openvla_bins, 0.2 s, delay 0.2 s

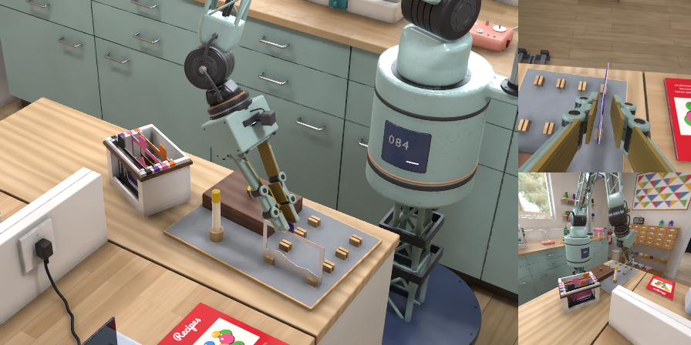R 49 89 1745, 43 88 19, -61 44 -66, 22. Base. Camera 1210, 2 -82 -57

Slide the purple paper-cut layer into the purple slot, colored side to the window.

128 128 128 128 129 129 0 128 128 128
